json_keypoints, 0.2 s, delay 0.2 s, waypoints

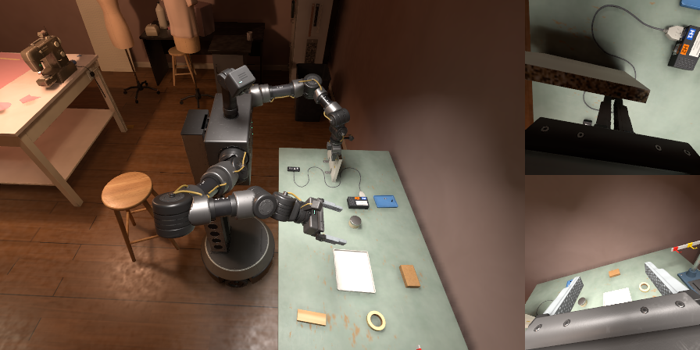R 441 -504 511, 93 -6 -37, -8 -100 -3, 110. L 596 148 172, 8 0 -100, -4 -100 0, 7. Base. Camera 198 -954 1247, -1 67 -74, 100 2 0
{"right": {"points": [330.1, -496.3, 555.3, 446.7, -439.3, 513.1, 436.2, -568.8, 509.3]}, "left": {"points": [586.2, 148.5, 291.2, 595.5, 134.9, 171.6, 596.5, 161.4, 171.6]}, "base": [0.0, 0.0, 0.000]}

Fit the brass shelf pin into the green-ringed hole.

{"right": {"points": [330.1, -496.5, 555.2, 446.7, -439.4, 513.0, 436.2, -568.9, 509.2]}, "left": {"points": [590.6, 148.1, 291.1, 600.5, 137.6, 171.6, 601.3, 157.6, 171.5]}, "base": [-0.1, 0.0, 0.001]}
